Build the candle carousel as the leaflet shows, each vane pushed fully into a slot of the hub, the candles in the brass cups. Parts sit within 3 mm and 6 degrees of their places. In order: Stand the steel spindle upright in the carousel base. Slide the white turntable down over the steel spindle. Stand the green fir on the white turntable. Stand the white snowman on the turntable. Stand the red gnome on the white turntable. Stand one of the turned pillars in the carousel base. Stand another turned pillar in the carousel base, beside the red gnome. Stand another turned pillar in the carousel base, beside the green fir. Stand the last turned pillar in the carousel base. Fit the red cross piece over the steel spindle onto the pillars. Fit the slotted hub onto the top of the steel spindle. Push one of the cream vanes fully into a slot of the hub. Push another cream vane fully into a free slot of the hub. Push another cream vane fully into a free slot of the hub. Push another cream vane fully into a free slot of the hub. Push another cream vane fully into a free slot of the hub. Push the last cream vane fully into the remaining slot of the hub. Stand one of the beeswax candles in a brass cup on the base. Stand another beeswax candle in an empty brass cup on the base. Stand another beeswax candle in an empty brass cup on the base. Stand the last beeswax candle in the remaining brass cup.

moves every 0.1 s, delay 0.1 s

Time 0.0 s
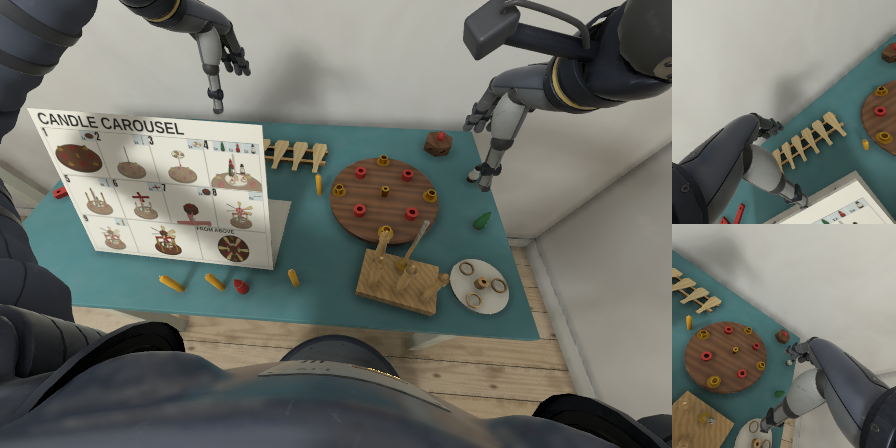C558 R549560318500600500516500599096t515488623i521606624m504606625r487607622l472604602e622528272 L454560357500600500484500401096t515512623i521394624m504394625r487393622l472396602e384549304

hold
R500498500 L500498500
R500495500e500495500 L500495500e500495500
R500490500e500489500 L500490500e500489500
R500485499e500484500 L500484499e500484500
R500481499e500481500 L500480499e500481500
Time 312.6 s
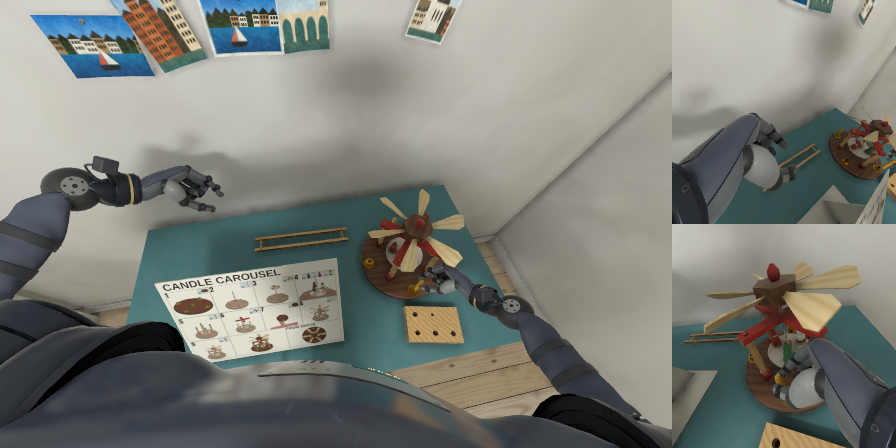C558 R562675310428570504506501600003t515533624i516558626m506544568r490541561l478540556e609610213 L429614337569571487484499401015t515474624i515432625m506457574r490460566l479461560e370585243

R498507500
hold
hold
R500500500
R501501500500500499500
R501502500
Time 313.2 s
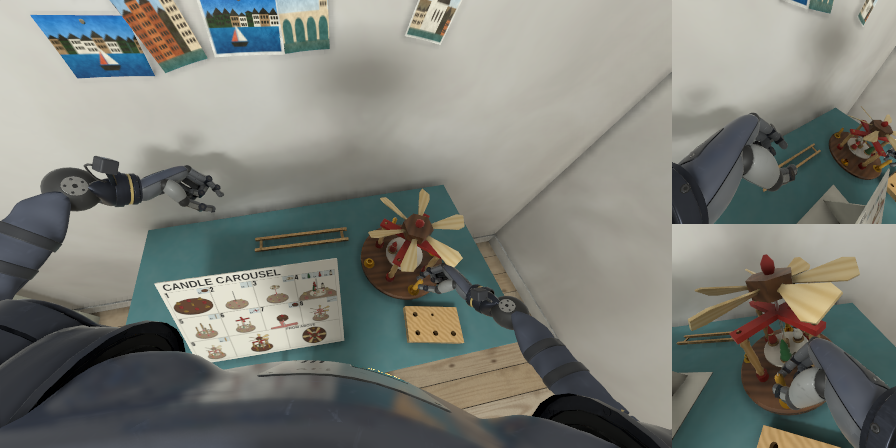C558 R562678311429570505508501600003t515533624i516558626m506544568r490541561l478540556e607612213 L429614337569571487484499401015t515474624i515432625m506457574r490460566l479461560e370585243

R500502500
R500503500
R500504500
R500503500
hold
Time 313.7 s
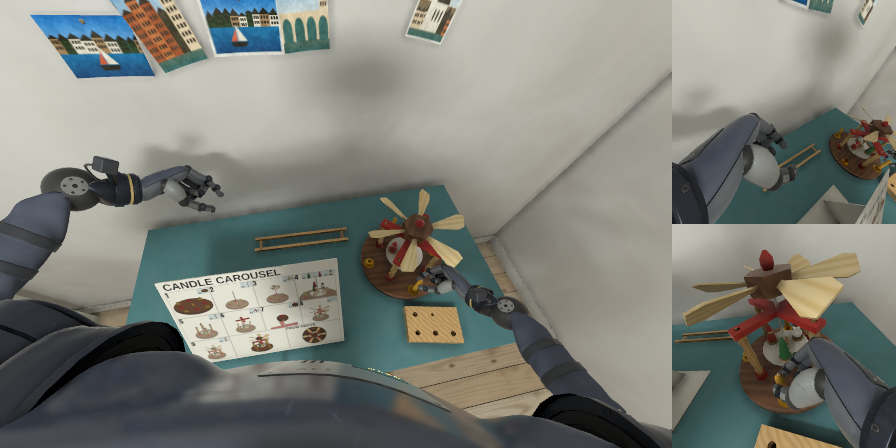C558 R562680311429570505508500600003t515533624i516558626m506544568r490541561l478540556e606612214 L429614337569571487484499401015t515474624i515432625m506457574r490460566l479461560e370585243

hold
R500503500
R500506500
R500508500500500501500
R500507500
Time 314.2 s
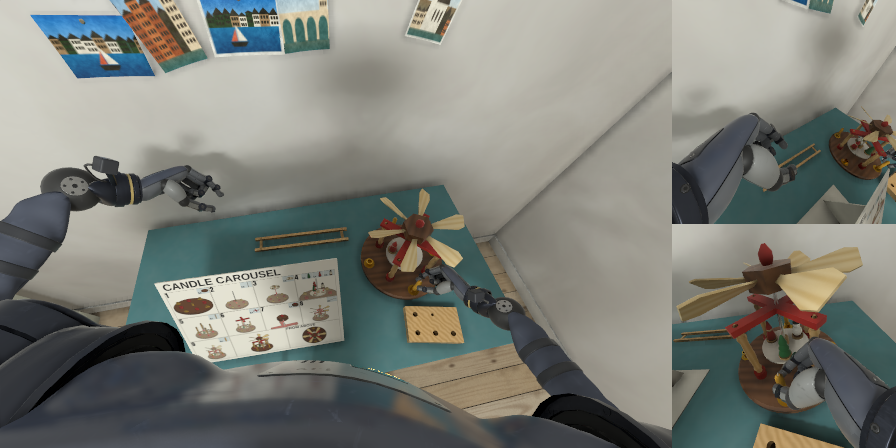C558 R562682311429570505508500600003t515533624i516558626m506544568r490541561l478540556e605613214 L429614337569571487484499401015t515474624i515432625m506457574r490460566l479461560e370585243

R499504500
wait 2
Rt501503499i501497499
Rt500501500i500499500
Rt500499500i500501500
Rt500498500i500502500
Rt500497500i500503500
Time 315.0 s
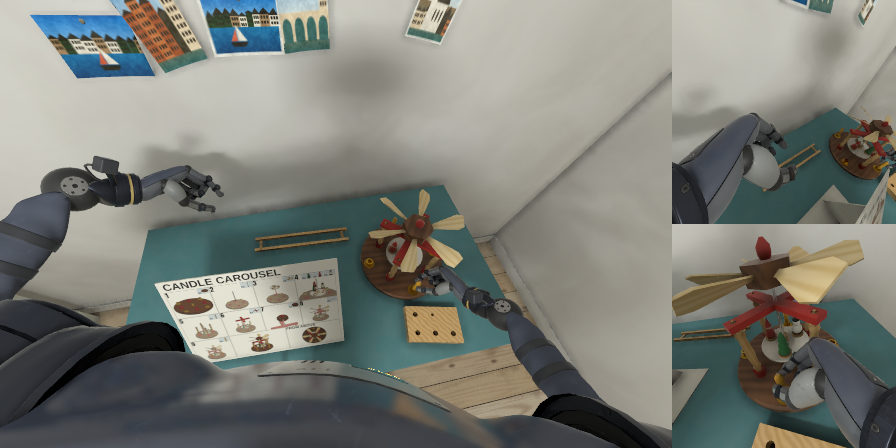C558 R562683311429570505508501600004t515533624i516559626m506544568r490541561l478540556e604615214 L429614337569571487484499401015t515474624i515432625m506457574r490460566l479461560e370585243

Rt500496500i499505500
Rt500494500i499509500m500500502r500500502l500500502
Rm500499503r500499503
Ri500504500m500499504r500499504
Rm500500502l500500502
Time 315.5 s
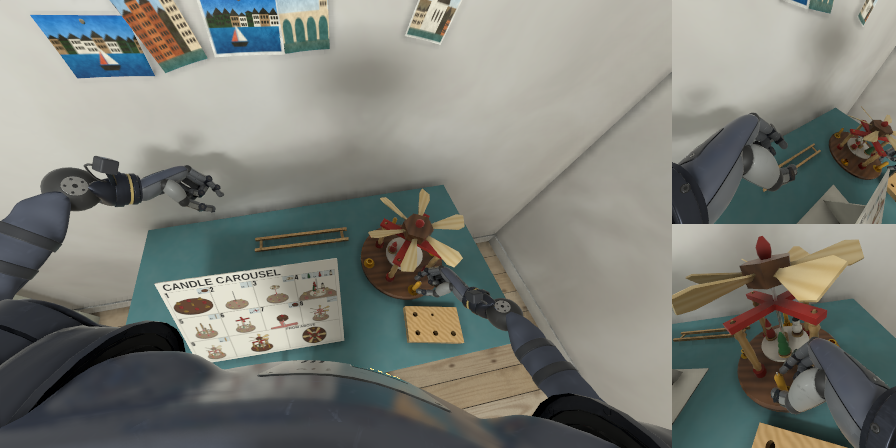C558 R562683311429570505508501600014t515526624i515568626m507543570r490541562l478540557e604615214 L429614337569571487484499401015t515474624i515432625m506457574r490460566l479461560e370585243

Rm500500502r500500502
Rm500501502l501499502
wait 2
Re505496502
Re515490508
Re520486511
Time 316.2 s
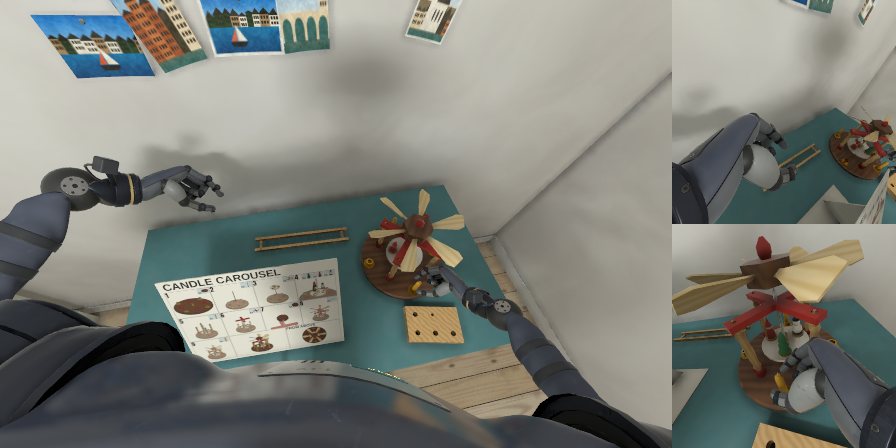C558 R562683311428570505508501600016t515525624i515569626m507544574r491540566l479539560e604614215 L429614337569571487484499401015t515474624i515432625m506457574r490460566l479461560e370585243

Re520486512
Re517486513
Re514487512
Re512489511
Re510491511
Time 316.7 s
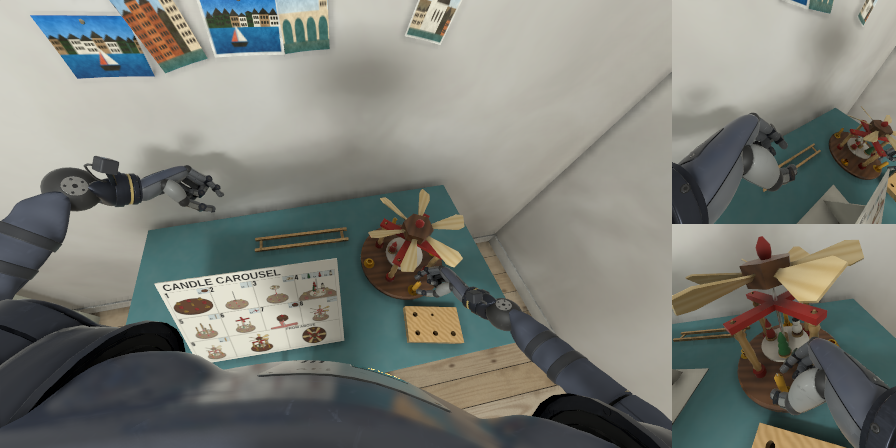C558 R562683311429570505508501600016t515525624i515569626m507544574r491540566l479539560e614607221 L429614337569571487484499401015t515474624i515432625m506457574r490460566l479461560e370585243

Re508492509
hold
hold
hold
R503496499
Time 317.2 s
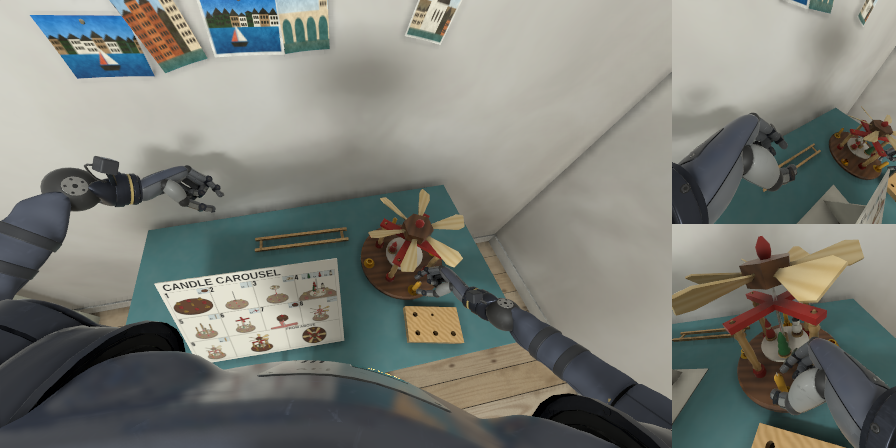C558 R562683311429570505508501600016t515525624i515569626m507544574r491540566l479539560e617604225 L429614337569571487484499401015t515474624i515432625m506457574r490460566l479461560e370585243

R508492499
R514487499
R516484498
R512487498501499499500e510487497
R503492496503498498500e505493497
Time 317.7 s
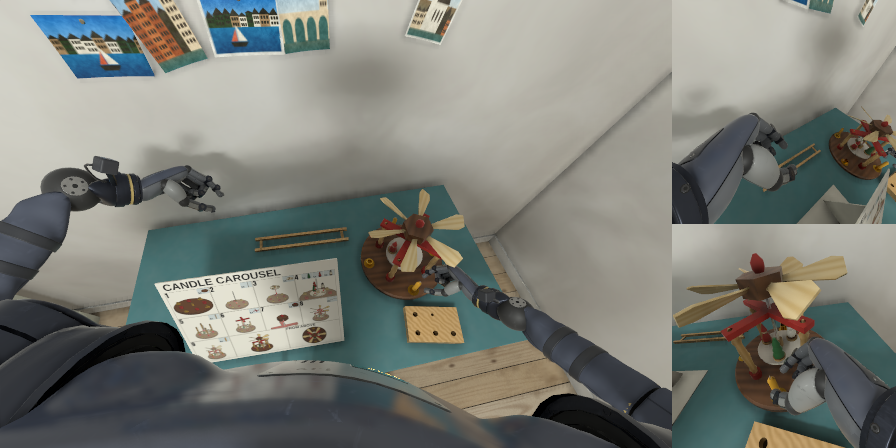C558 R567678310429570505508501600016t515525624i515569626m507544574r491540566l479539560e621599223 L429614337569571487484499401015t515474624i515432625m506457574r490460566l479461560e370585243

R493496493505495496500
R485498490506493494500
R478499487508491492500
R475499485510490491500
R474499484510489490500
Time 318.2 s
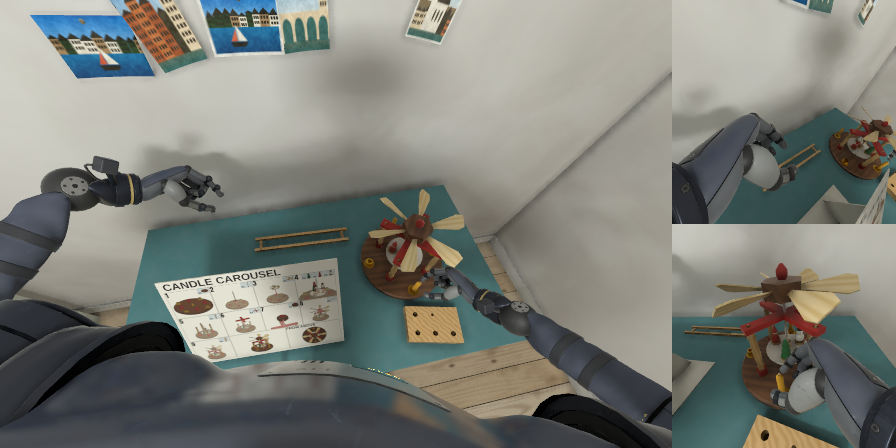C558 R563676306435576505497490599016t515525624i515569626m507544574r491540566l479539560e622597220 L429614337569571487484499401015t515474624i515432625m506457574r490460566l479461560e370585243

R473499484510489490500
R473499484511489490500
R472500484511489490500
R472499485510489490500
R473499485510489490500
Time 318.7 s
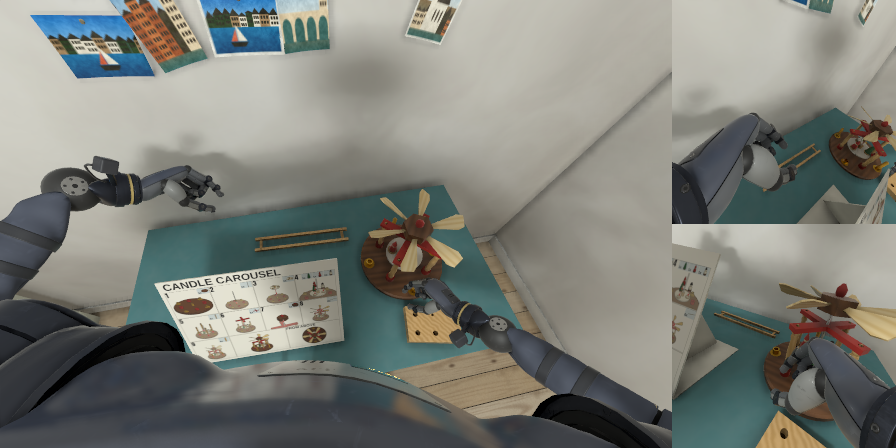C558 R549676297449586510473474593016t515525624i515569626m507544574r491540566l479539560e621599218 L429614337569571487484499401015t515474624i515432625m506457574r490460566l479461560e370585243

R474499484511489490500
R473500484510488490500
R472499484510488490500e500502517
R473499484510489490500e496505513
R473500483510489490500e495507513
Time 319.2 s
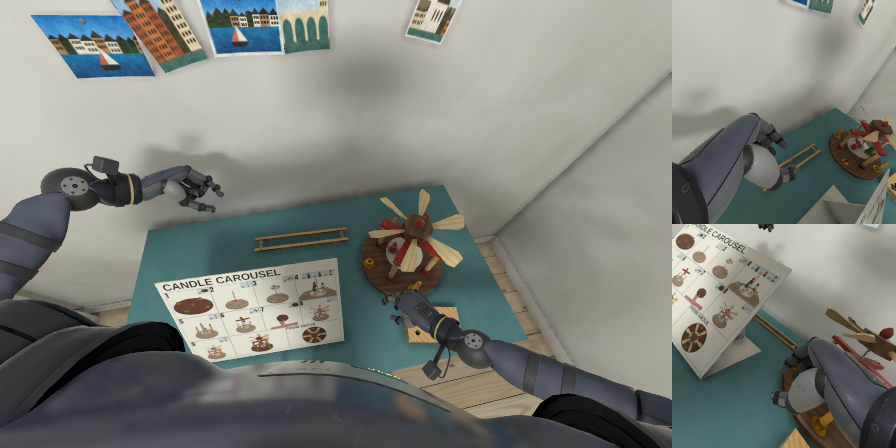C558 R534676289464591518449464578016t515525624i515569626m507544574r491540566l479539560e622598227 L429614337569571487484499401015t515474624i515432625m506457574r490460566l479461560e370585243

R473500484511489490500e493509514
R473500483510489490500
R473499484510489490500
R473500484510488490500
R473500483510488490500
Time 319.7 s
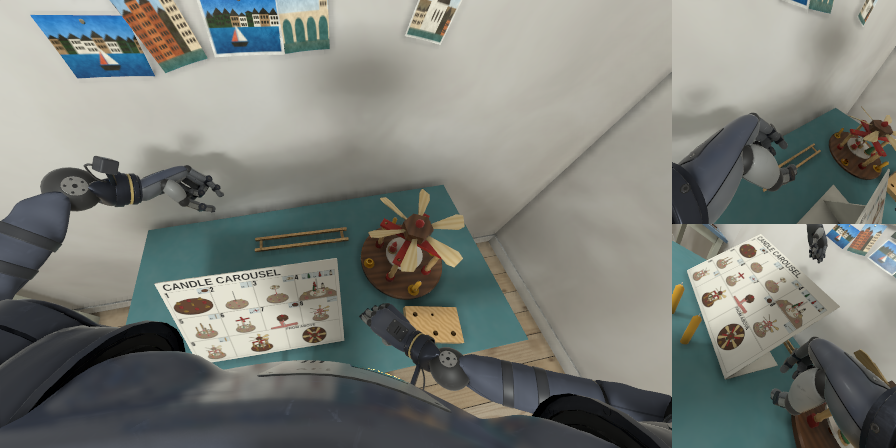C558 R520676281477592530427463558016t515525624i515569626m507544574r491540566l479539560e618603234 L429614337569571487484499401015t515474624i515432625m506457574r490460566l479461560e370585243

R473500483511489490500
R473501484511489490500
R473501484510489490500
R473500484510489490500
R474500483510489490500
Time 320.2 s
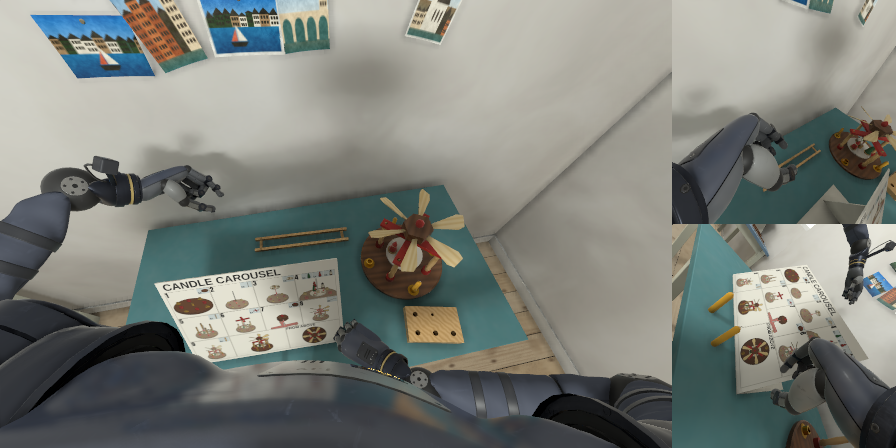C558 R505676272486588545411470533016t515525624i515569626m507544574r491540566l479539560e609611241 L429614337569571487484499401015t515474624i515432625m506457574r490460566l479461560e370585243

R474501483511489490500
R474502483511489490500
R475503482510489490500
R477506479510489490500
R480510476510489490500
